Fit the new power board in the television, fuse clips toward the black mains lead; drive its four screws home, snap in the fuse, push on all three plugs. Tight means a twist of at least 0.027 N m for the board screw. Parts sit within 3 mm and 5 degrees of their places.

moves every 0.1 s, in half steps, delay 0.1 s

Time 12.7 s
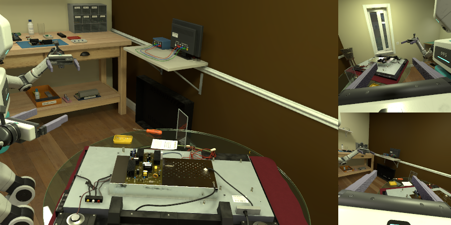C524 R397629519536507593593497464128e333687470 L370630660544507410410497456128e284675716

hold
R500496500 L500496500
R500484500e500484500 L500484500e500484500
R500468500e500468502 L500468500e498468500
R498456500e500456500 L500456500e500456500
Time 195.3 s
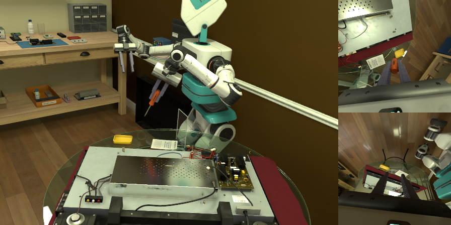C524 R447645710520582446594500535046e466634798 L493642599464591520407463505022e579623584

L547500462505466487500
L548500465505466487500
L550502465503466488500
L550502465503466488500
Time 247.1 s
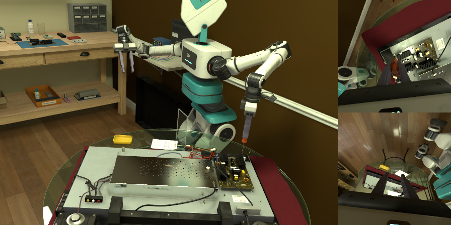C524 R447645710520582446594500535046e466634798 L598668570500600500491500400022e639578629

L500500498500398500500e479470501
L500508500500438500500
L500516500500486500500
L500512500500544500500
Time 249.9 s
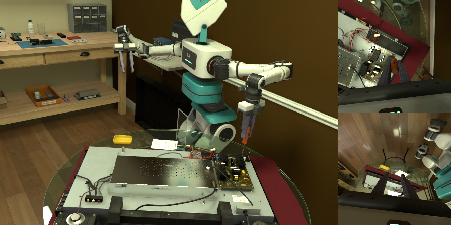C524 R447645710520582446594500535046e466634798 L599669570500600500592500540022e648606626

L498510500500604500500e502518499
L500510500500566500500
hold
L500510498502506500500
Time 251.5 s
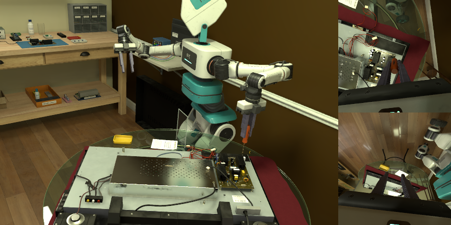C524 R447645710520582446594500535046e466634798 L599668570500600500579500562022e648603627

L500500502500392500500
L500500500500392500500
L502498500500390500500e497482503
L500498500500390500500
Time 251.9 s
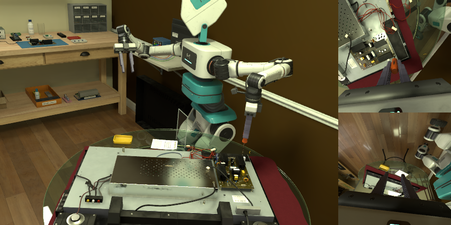C524 R447645710520582446594500535046e466634798 L599668570500600500507500600022e647599627

L500500500500392500500
L500500502500392500500e497482505
L500500502498392500500
L498500500498392500500
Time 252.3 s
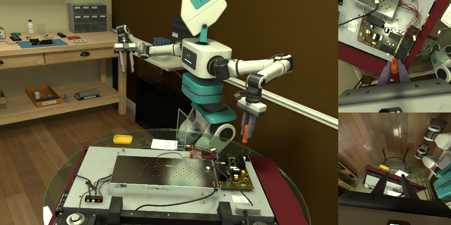C524 R447645710520582446594500535046e466634798 L599668570500600500431500572022e646595628

L500500500500392500500e493478502
L500500500500390502500
L500500500500390502500
L500500502500392500500e489474501
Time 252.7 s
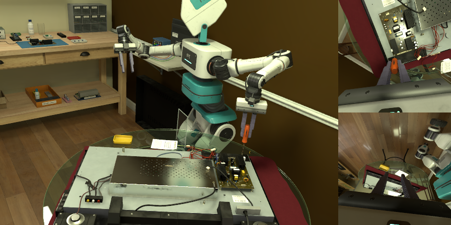C524 R447645710520582446594500535046e466634798 L598668570500600500400500497022e644589629

L498500500500392500500
L498500500500392500500
L500500500500392500500e484470500
L500498500500392500500
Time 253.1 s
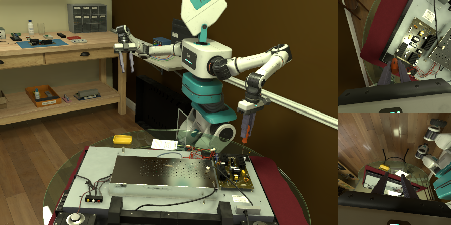C524 R447645710520582446594500535046e466634798 L598668570500600500434500424022e641582629

L500500500500392500500
L500500498500392500500e478468499
L500500498500392500500
L500500500500398500500e477470500
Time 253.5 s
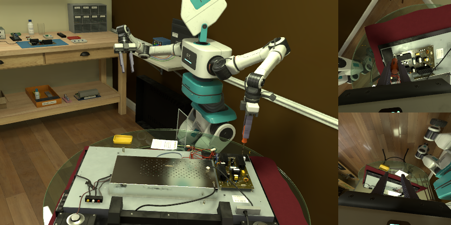C524 R447645710520582446594500535046e466634798 L598668570500600500511500401022e636574629

L500508500500436500500
L500514500500486502500
L500510500500544502500
L498510500500588500500
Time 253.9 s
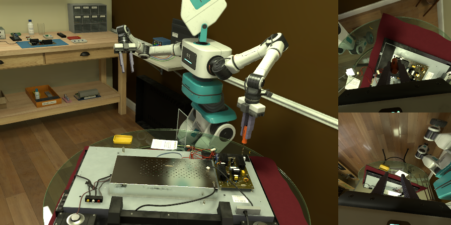C524 R447645711520582446594500535046e466634798 L598669570500600500542500409022e635574629

L498510501500608500500e526540496
L500510502502612500500e527542499
L500510502502612500500e523540498
L500510502502612500500e521538497
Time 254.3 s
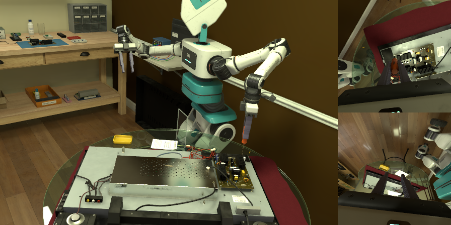C524 R447645710520582446594500535046e466634798 L598669570500600500466500406022e640581629

L501510502500612500500e519536499
L502510500502610500500e517534498
L502510500502610500500e515532498
L502510500500612500500e511530497
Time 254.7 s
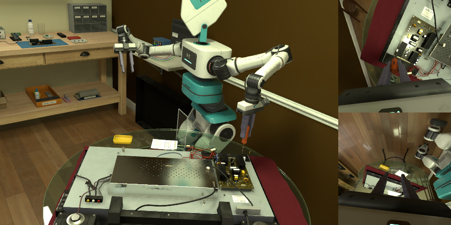C524 R447645710520582446594500535046e466634798 L598669570500600500408500462022e644588628

L502510500500612500500e513530499
L502510500500612500500e509530496
L502510499500612500500e509526498
L500510498500612500500e507528496
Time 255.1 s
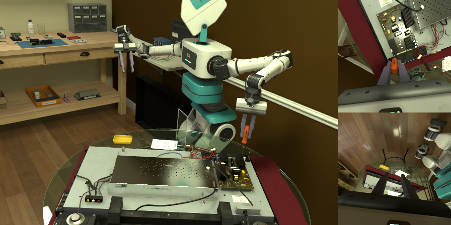C524 R447645710520582446594500535046e466634798 L598669571500600500410500543022e646594628

L500510498500612500500e507528496
L500510498500612500500e505526495
L500510498500612500500e505522497
L500510498500610500500e505522497
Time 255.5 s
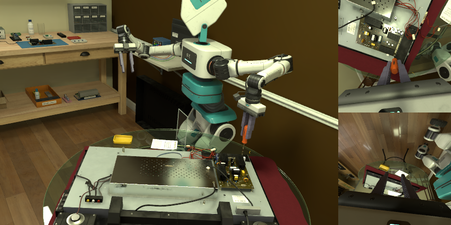C524 R447645710520582446594500535046e466634798 L599669570500600500471500596022e647598628

L500510498500610500500e505524497
L500510498500612500500e503520497
L499510498500612500500e503520497
L499510498500612500500e503522497
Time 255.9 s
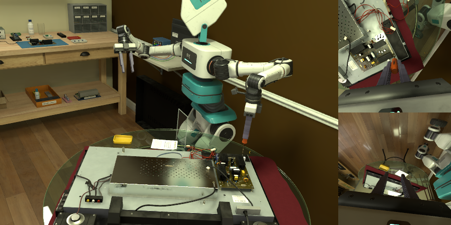C524 R447645710520582446594500535046e466634798 L599669570500600500551500586022e648602627

L499510498500612500500e503520497
L499510498500612500500e504520499
L499510498500612500500e502518499
L499510498500604500500e502518499
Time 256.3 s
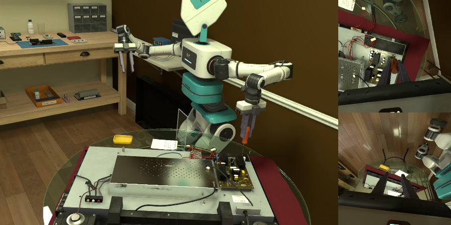C524 R447645710520582446594500535046e466634798 L598669570501600500598500520022e648606626

L499510498500564502500e502510500
L500510500500524502500e501504502
hold
hold
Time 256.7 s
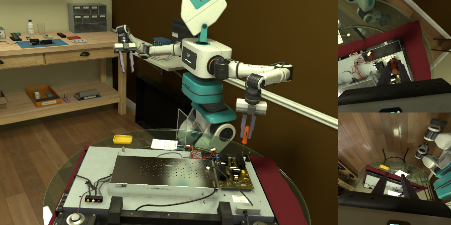C524 R447645710520582446594500535046e466634798 L599669570500600500598500481022e648607626

L499510498
L499504498
L498496500
L498492500500476500500
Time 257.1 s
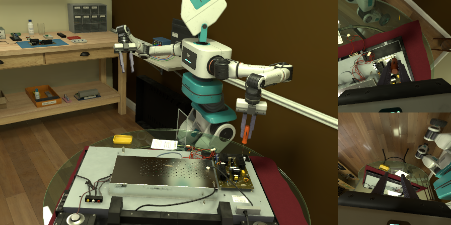C524 R447645710520582446594500535046e466634798 L598669570500600500598500481022e648607626

L502494500500432500500
L502498500500402500500e500490502
L500500498500394500500
L500500500500392500500
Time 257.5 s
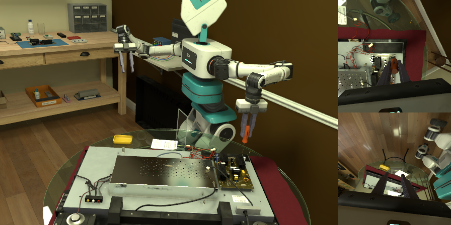C524 R447645710520582446594500535046e466634798 L599668570500600500594500535022e648604626

L500500500500392500500e499486504
L500500500500392502500
L502500500500392502500
L501498502500390500500e499482506
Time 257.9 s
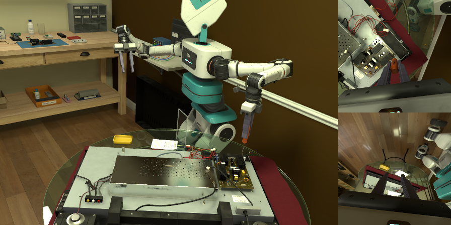C524 R447645710520582446594500535046e466634798 L599668570500600500537500593022e647600627

L500498502500390500500
L500500500500392500500
L500500500500392500500e495480503
L500500502500392500500
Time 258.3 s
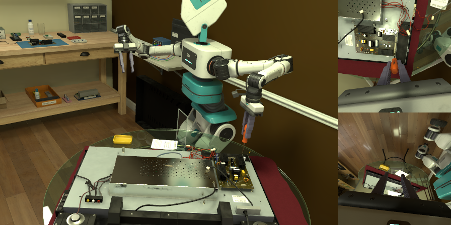C524 R447645710520582446594500535046e466634798 L599668570500600500456500590022e646595628

L500500502500392500500
L500500500500392500500e491476502
L498500500500392500500
L498500500498390500500e491478502
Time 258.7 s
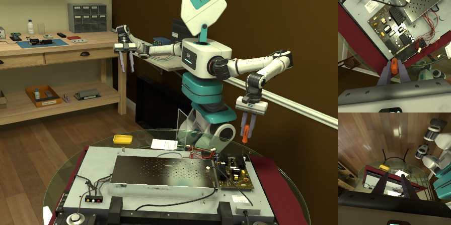C524 R447645710520582446594500535046e466634798 L598668570500600500404500529022e645590629

L500500500498390500500
L500500502500392500500
L500500502502392500500
L498498500500392500500e484470500
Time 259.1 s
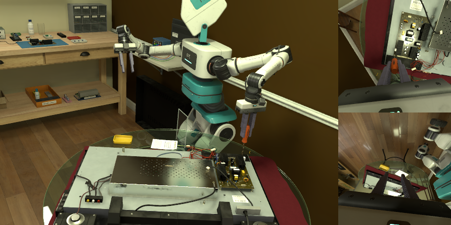C524 R447645710520582446594500535046e466634798 L598668571500600500414500448022e642583629

L499498498500392500500
L500500498500392500500
L500500498500392500500e477466502
L500500500500392500500
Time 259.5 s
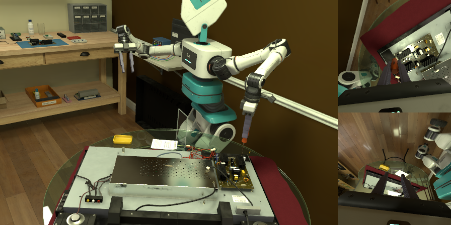C524 R447645710520582446594500535046e466634798 L598668570500600500481500402022e637576629

L500498500500390500500e475466502
L500504500500416500500
L500512500500460500500
L500514500500516500500
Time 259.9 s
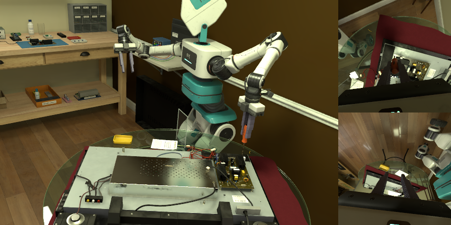C524 R447645710520582446594500535046e466634798 L598669570500600500547500412022e633571629

L500510500500570500500
L500510500500600502500e531538500
L500510500500610502500e533544500
L500508500500612500500e527542499
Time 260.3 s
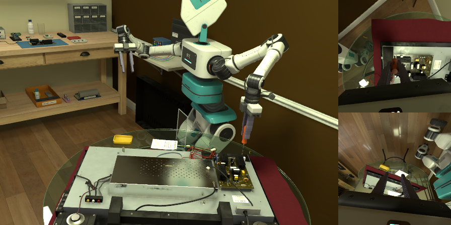C524 R447645710520582446594500535046e466634798 L598669570500600500496500400022e638577629

L500508500500612500500e523538500
L500510500500612502500e521536499
L500510500500610502500e521536499
L500510500500612500500e519534499
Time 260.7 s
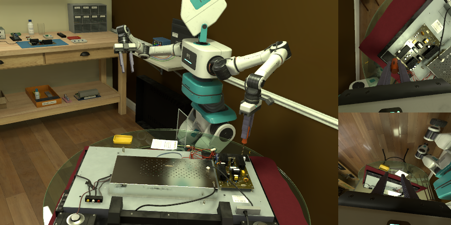C524 R447645710520582446594500535046e466634798 L598669570500600500424500436022e642584629

L500510500500612500500e516534500
L500508500500612502500e513532499
L500508500500612502500e513532499
L500510500500612500500e511530497
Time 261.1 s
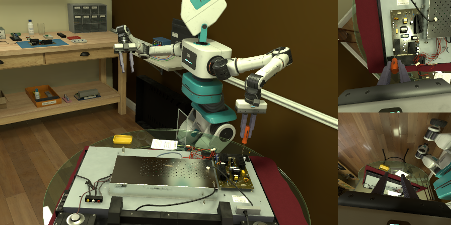C524 R447645710520582446594500535046e466634798 L599669571500600500401500513022e645590629

L500510500500612500500e509530496
L500508498502612500500e509528496
L500508498502610500500e507526496
L500510500500610500500e507526498
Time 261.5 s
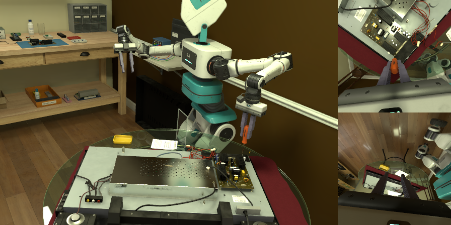C524 R447645710520582446594500535046e466634798 L599669570500600500443500582022e646596628

L500508500500612500500e507528498
L500508498500612500500
L500510498502612500500
L500508498500612500500
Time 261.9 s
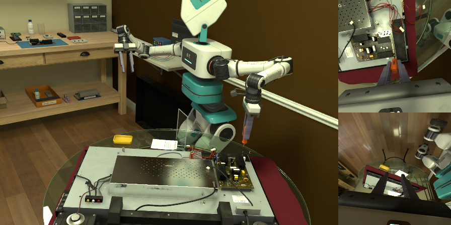C524 R447645710520582446594500535046e466634798 L599669570500600500522500597022e648600627

L500508500500612500500e503522497
L499510498500612500500e501522494
L499510498500612500500e501522494
L498508500500610500500e503522497
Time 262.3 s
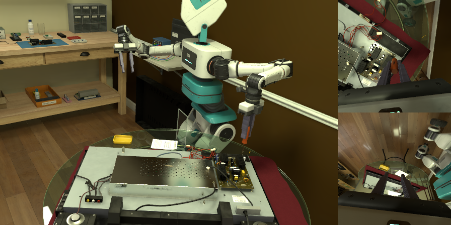C524 R447645711520582446594500535046e466634798 L599669570500600500587500549022e648604626

L500508500500610500500e502518499
L500508500500588500500e500512498
L500508498500544500500
hold
